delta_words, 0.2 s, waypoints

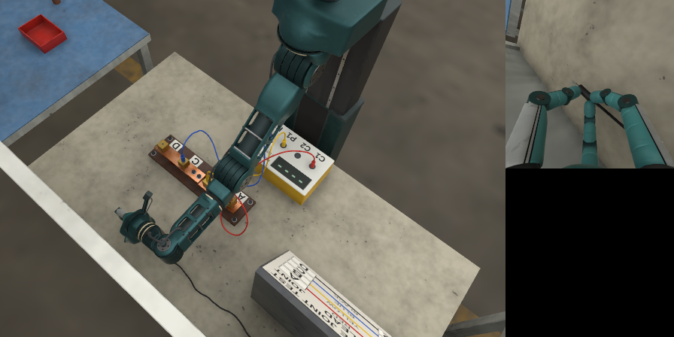R -334 1175 414, -47 80 37, 63 60 -49, 14, tips 0 -25 152, 8 5 149, -10 6 150. Base. Camera 1228, 3 89 46, 100 -4 0

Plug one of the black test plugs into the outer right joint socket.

R up 15 tipaway 0 close 13t500500500i491495494m510496495 B500500500
